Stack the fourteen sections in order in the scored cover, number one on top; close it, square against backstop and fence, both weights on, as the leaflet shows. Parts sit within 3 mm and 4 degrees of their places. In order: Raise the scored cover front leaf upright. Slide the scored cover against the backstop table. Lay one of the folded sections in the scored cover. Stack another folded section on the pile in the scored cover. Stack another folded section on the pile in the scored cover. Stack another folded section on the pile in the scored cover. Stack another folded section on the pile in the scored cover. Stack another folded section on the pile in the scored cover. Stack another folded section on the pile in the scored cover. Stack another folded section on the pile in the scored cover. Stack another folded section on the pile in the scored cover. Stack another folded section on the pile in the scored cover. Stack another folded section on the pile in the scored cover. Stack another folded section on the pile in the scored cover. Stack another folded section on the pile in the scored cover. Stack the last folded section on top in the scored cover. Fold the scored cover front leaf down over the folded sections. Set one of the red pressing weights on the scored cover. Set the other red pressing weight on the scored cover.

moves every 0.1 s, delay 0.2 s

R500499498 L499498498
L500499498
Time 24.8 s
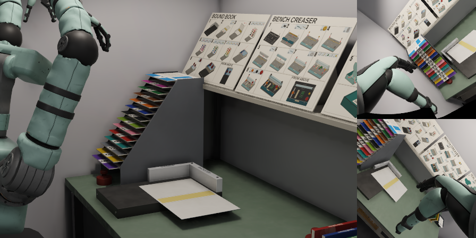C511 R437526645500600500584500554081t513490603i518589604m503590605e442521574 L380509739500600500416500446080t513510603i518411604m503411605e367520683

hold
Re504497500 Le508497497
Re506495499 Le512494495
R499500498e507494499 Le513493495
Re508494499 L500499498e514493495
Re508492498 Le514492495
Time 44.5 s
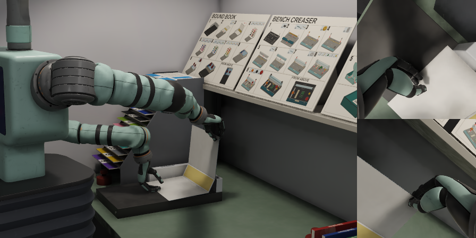C511 R532609723519594530588470537000t514536604i518544605m506544605e493557629 L483652726573559535553419526010t513473605i518448605m504451605e394597716

R499500499 L511500505
R498500499m501493497 L509500504m500493502
R499500499 L506500503
hold
hold
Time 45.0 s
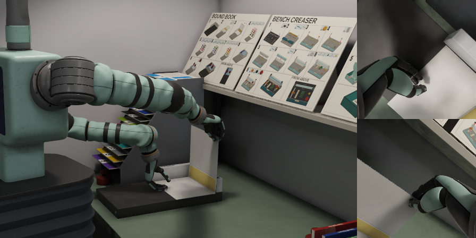C511 R531609723519593530589471536000t513536604i518544605m502545605e493557629 L489651729573559535553419526012t513473605i518448605m503448605e400594715

hold
L501496501
L499491500
L485492492
L470495484m500503499
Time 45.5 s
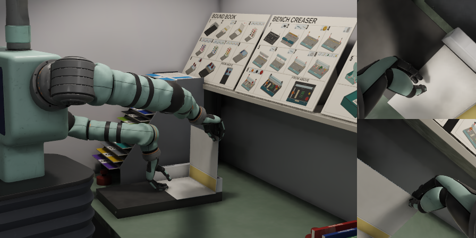C511 R531609723518594530589471536000t513536604i518544605m502545605e493557629 L489650729573559535553419526014t513473605i518448605m503444607e400594716

L463497481m500505499e466516501
Ri497479488m502491496 L465499482
L479504488
L495509496m500501499
L509507503
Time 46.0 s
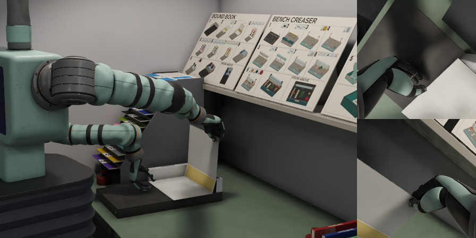C511 R531609723519594530589471536000t513536604i518544605m503545606e493557629 L473650721573559535553419526012t513473605i518448605m503448606e384601717

R501498499m501490494 L518502508
L518500509m500498501
R500498500 L516500507m500497502
L514499506m500496502
R499497499 L513499506m500494502
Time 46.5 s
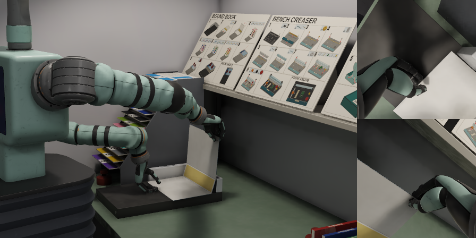C511 R531609723518594530589471536000t513536604i519544605m503545605e492557629 L481652725573559535553419526010t513473605i518448605m503452604e392598716

L512499506
R499499499 L511499506m500494502
R499500499 L510499505m500494502
R499500499 L508499504m500494502
R499500499 L505500502m500494502
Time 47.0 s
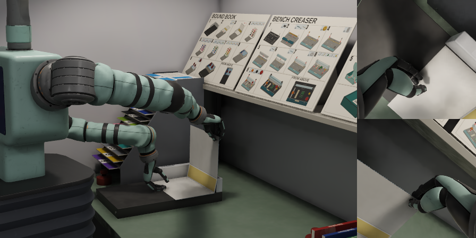C511 R531609723518594530589471536000t513536604i519544605m503545605e492557629 L488652729573559535553419526011t513473605i518448605m504450605e399595715

Lm500494502
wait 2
Rt502514494i498489495m501495498
R501499499t499500500i500499500m500499500
R501498498t500499500i500501500m500501500 Lm499494502
R501498498t500499500i501501500m500502500
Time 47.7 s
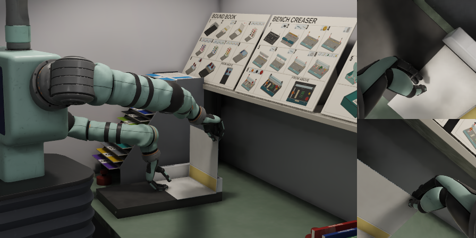C511 R531609723518593530589471536000t513535604i518545606m503545606e493557629 L489651729573559535553419526011t513473605i518448605m504449605e400594715

R501497498t500499499i500502499m500502499
R502496495t500498499i500502499m500503499e505495497
R507494481499498499500t500494500i500506500m500505500e518492481
R511495467498494498500t500498500i500501500m500501500e528493465
R505505469497489502500
